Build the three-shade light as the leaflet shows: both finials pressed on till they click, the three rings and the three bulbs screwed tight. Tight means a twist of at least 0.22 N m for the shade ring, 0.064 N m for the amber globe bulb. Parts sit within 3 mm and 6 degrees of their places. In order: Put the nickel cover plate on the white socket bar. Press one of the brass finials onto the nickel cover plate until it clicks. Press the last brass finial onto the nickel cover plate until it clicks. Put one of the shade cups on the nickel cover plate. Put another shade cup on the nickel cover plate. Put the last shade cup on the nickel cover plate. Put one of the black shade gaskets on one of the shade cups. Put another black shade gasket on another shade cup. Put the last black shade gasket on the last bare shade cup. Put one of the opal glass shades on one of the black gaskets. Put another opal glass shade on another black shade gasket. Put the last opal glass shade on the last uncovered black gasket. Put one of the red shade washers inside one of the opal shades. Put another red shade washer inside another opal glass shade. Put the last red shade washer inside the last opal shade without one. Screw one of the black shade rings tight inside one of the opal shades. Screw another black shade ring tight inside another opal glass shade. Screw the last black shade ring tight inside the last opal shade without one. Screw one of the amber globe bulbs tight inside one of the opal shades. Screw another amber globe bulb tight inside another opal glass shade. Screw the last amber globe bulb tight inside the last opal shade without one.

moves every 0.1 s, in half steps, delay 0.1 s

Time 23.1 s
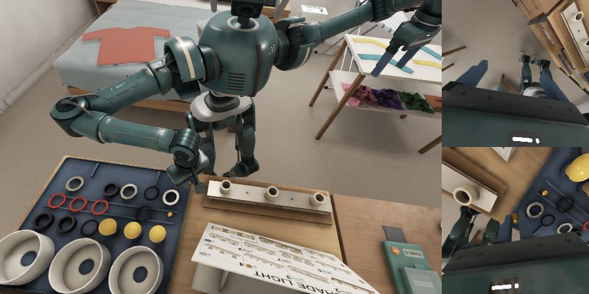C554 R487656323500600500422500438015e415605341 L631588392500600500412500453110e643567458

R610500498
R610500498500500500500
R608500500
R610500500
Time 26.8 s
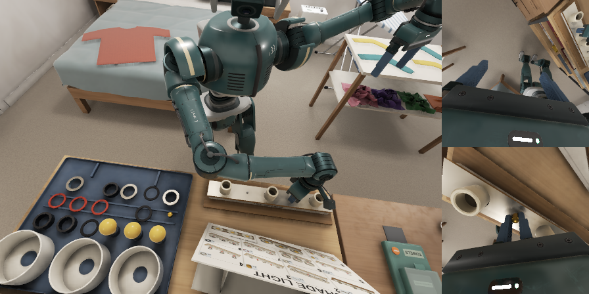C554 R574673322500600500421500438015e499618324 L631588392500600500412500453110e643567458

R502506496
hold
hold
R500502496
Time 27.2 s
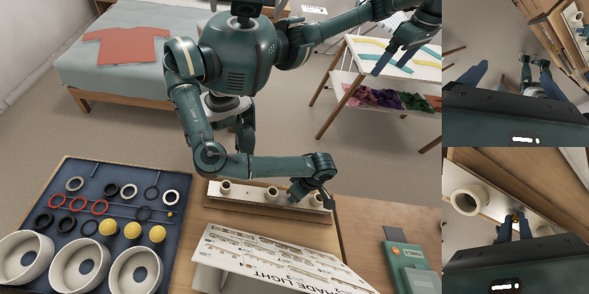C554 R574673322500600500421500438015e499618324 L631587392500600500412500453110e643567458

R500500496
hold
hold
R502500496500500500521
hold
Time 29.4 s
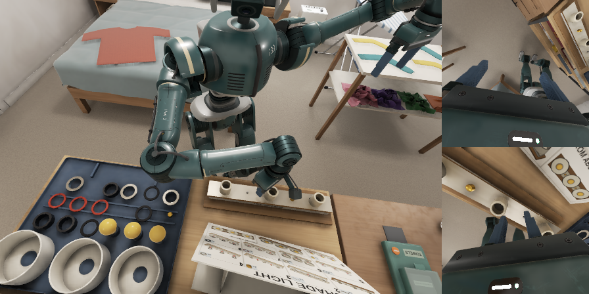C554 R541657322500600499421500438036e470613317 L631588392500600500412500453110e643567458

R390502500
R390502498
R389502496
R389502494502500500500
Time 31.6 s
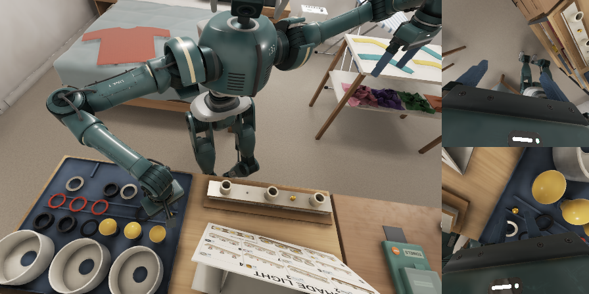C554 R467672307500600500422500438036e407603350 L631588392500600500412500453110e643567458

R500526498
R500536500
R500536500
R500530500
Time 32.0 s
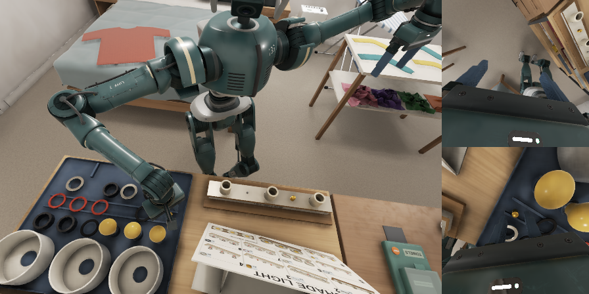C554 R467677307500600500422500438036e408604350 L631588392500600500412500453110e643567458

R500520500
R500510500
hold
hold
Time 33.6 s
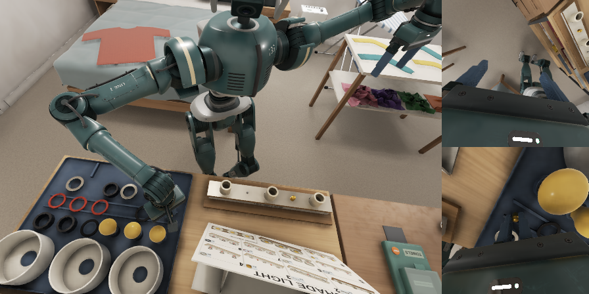C554 R467680307500600500422500438015e408605349 L631588392500600500412500453110e643567458

R502418504
R515408509
R532412522
R555438540
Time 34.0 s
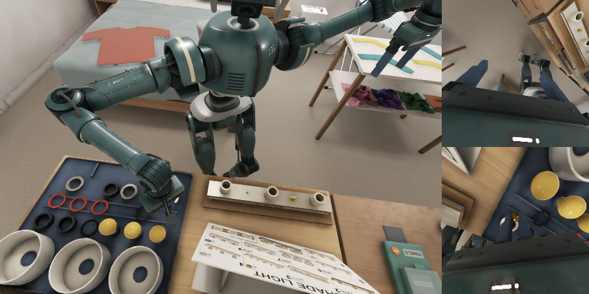C554 R469664308500600499422500438015e407602351 L631588392500600500412500453110e643567458

R578470552e531508458
R594490555e548514442
R600498549500500500500e563520433
R603502540e579526428
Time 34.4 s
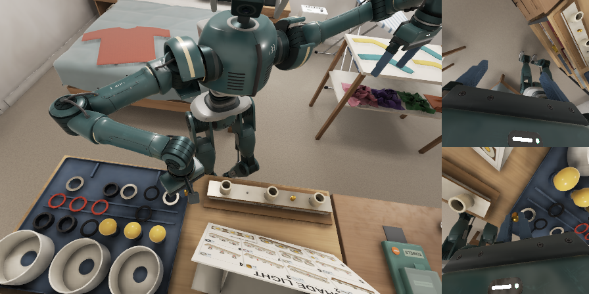C554 R484655318500600499422500438015e413604343 L631587392500600500412500453110e643567458

R607500532500500500500e591524427
R608500524
R608502518
R609508516
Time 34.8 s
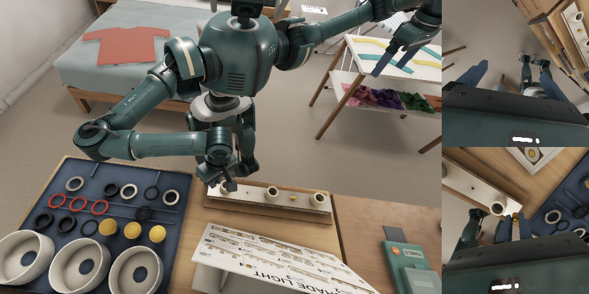C554 R507655325500600500421500438015e433609327 L631588392500600500412500453110e643567458

R605516514498500500500
R585532510
R561546508
R530546504
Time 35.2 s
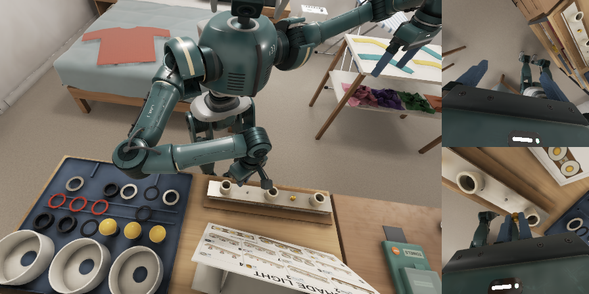C554 R528659328499600500421499438015e455614319 L631588392500600500412500453110e643567458

R510534501
R500518500
hold
hold
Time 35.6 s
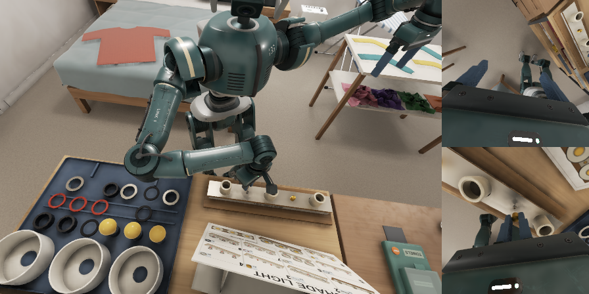C554 R532666329500600500421500438015e459617319 L631588392500600500412500453110e643567458

R500500500
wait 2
R507504489
R513510481
R511514485
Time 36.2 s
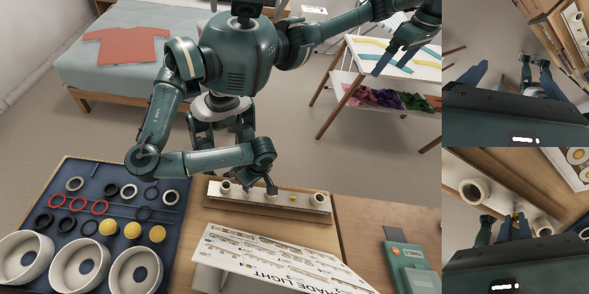C554 R533667327500600500421500438015e459618319 L631588392500600500412500453110e643567458

R504516496
R500518500
R500518500
R500518500
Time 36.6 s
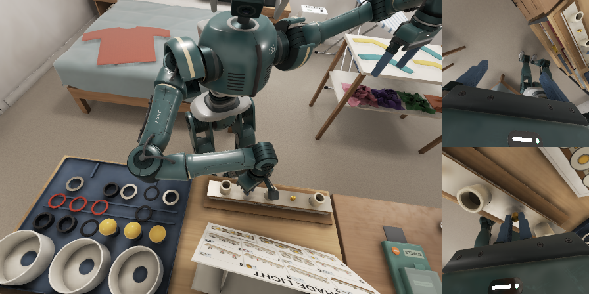C554 R534670326500600500421500438015e460619320 L631588392500600500412500453110e643567458

R500516500
R500514500
hold
R500512500
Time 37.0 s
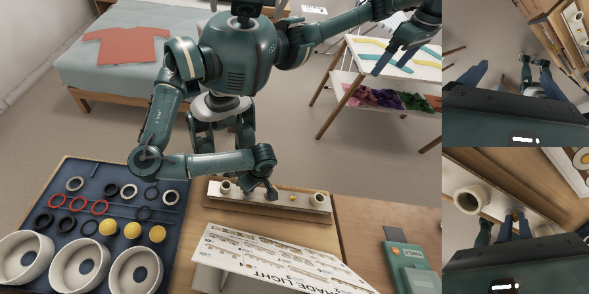C554 R534672326500600499421499438015e460620320 L631588392500600500412500453110e643567458

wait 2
R500504500
R500500500
R500498500
hold
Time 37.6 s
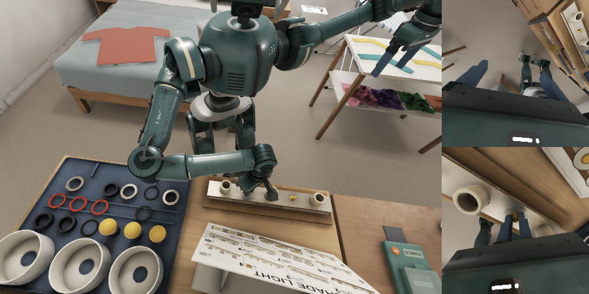C554 R534672326500600500421500438015e460620320 L631588392500600500412500453110e643567458

hold
R500504500
R500508500
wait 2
R500506500
R500502500
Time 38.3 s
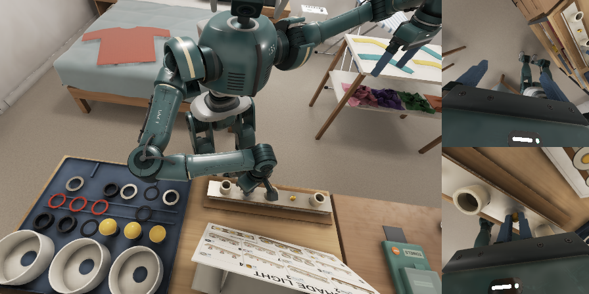C554 R534672326500600499421500438015e460620320 L631588392500600500412500453110e643567458

hold
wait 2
R500502500500500500540
R500502500500500500540
R500500500500500500540
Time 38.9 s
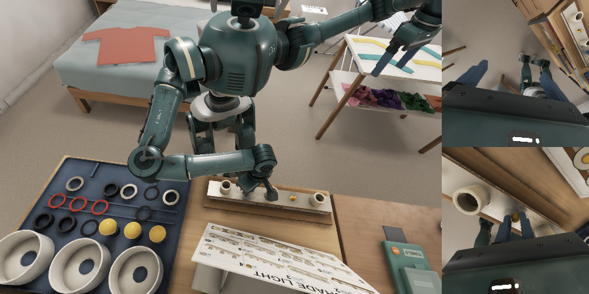C554 R534672326500600499421500438024e460620320 L631588392500600500412500453110e643567458

R500500500500500500539
hold
hold
hold
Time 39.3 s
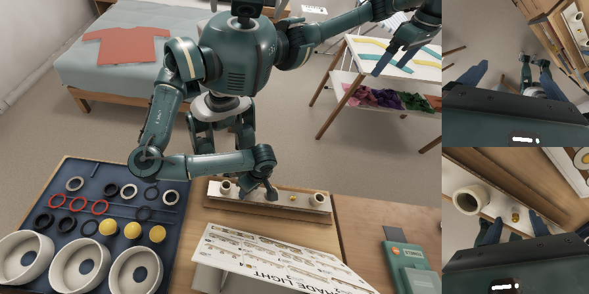C554 R534672326500600499421500438060e460620320 L631588392500600500412500453110e643567458

hold
hold
hold
R500482500
R496462500
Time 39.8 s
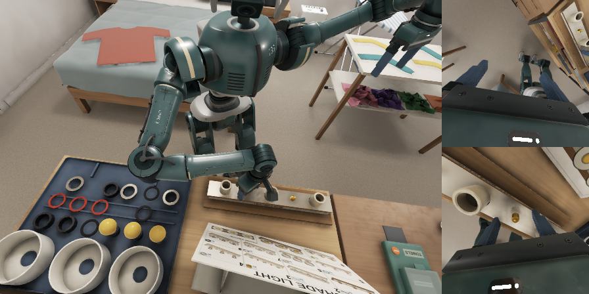C554 R534672326500600500421499438068e460620320 L631588392500600500412500453110e643567458

R480442499
R456438497
R425450495
R401472495502500500500
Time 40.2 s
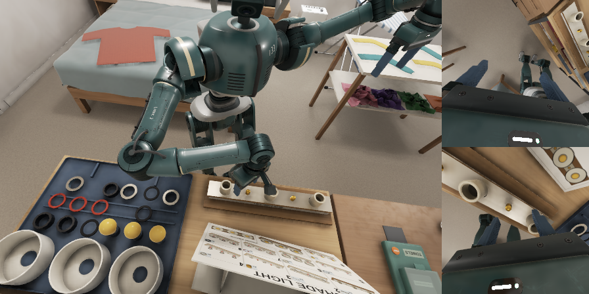C554 R525659326500600499421500438068e451614320 L631588392500600500412500453110e643567458

R389488494
R387496494
R387500494
R387500494
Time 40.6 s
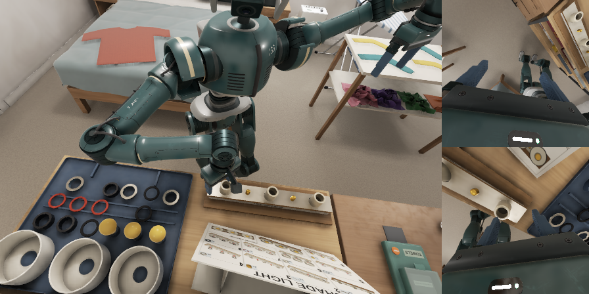C554 R504657324500600499421500438068e433611328 L631588392500600500412500453110e643567458

R387502494502500500500
R387506494
R389516496
R397530496
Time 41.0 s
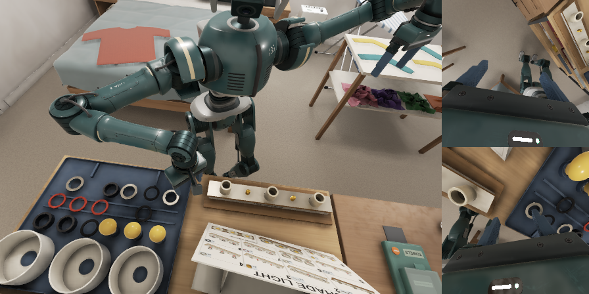C554 R480658323500600500422500438068e411604346 L631588392500600500412500453110e643567458

R427550495
R460564497
R484556499
R494538500
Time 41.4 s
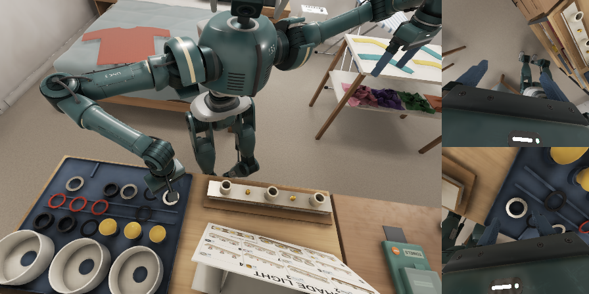C554 R466669322500600500422500438068e403598358 L631588392500600500412500453110e643567458

R500520500
hold
hold
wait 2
R502512500
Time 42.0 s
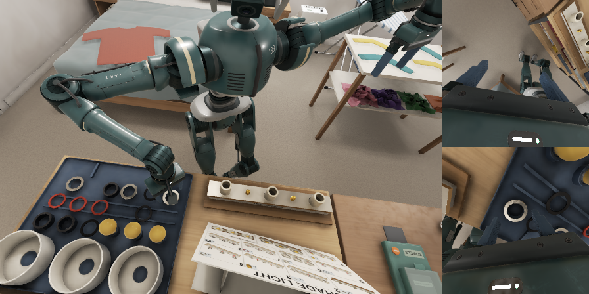C554 R466673322500600500422500438068e403599358 L631588392500600500412500453110e643567458

R502528498
R500538498
R500538500
R500530500
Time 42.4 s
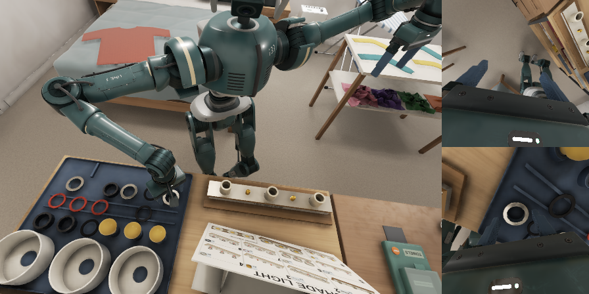C554 R466678322500600500422500438068e404600356 L631588392500600500412500453110e643567458

R500522500
hold
hold
hold
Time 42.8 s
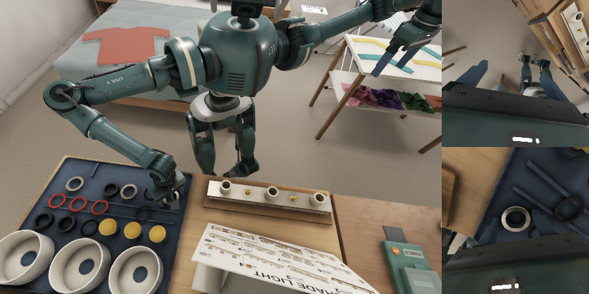C554 R466683322500600500422500438068e404601355 L631588392500600500412500453110e643567458

R500500500500500500478
hold
hold
hold
hold
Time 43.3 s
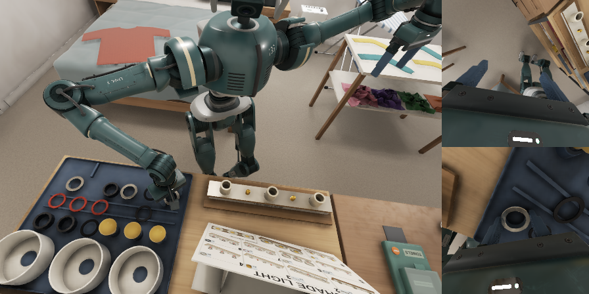C554 R466683322500600500422500438056e404601355 L631588392500600500412500453110e643567458

hold
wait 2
R500482500
R500462500
R500438500
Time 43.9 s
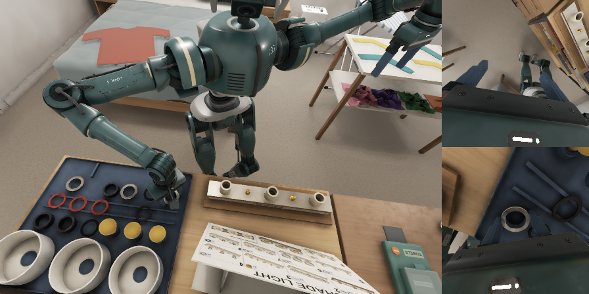C554 R466680322500600500422500438055e404601356 L631588392500600500412500453110e643567458

R504420500
R518410501
R536414501
R566436503
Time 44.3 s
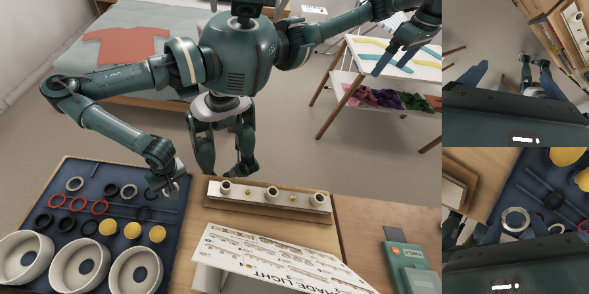C554 R469663322500600499421500438055e403598358 L631588392500600500412500453110e643567458

R595464505e554532416
R609484504e573536404
R611494504e585532407
R611500506e596530415
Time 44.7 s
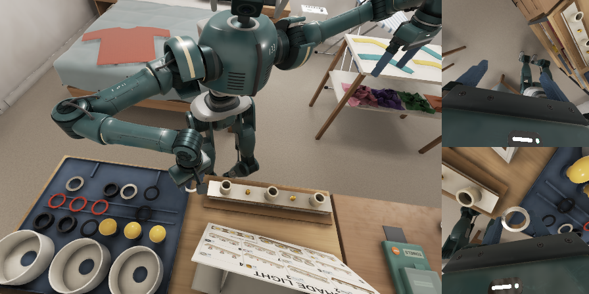C554 R489656323500600500422500438055e413604343 L631588392500600500412500453110e643567458

R611500506498500500500 L500498500
R611500506
R611500506
R611500504
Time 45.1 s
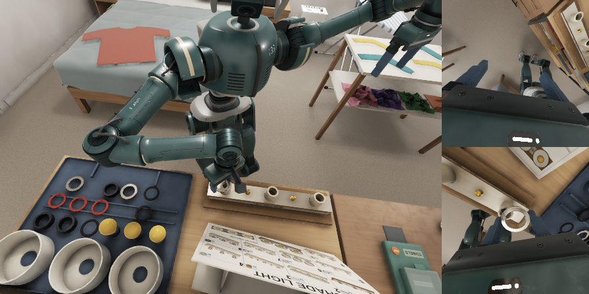C554 R515656325500600500421500438055e441611323 L631587392500600500412500453110e643567457

R609500504
R609500506
R609498506
R611498504498500498500
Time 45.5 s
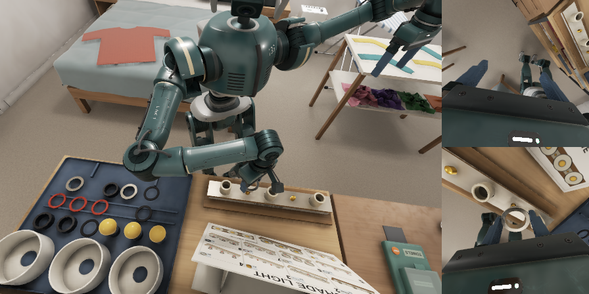C554 R536656326500600501421500438055e460613318 L631588392500600500412500453110e643567457

R611500504
R609500506
R609500504
R609500504
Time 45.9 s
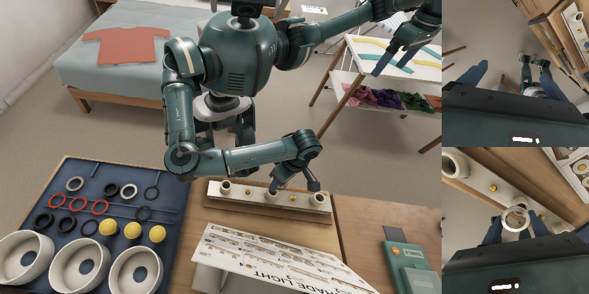C554 R560656327500600500421500438055e483613318 L631588392500600500412500453110e643567457

R607502504
R596504503
R582508502498498498500
R556512500
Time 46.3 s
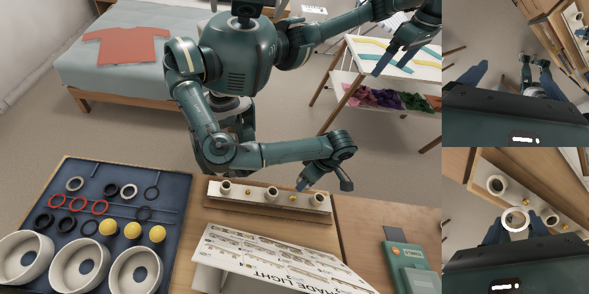C554 R581657328499600500421500438055e505611325 L631588392500600500412500453110e643567457

R532512498
R514508497
hold
hold
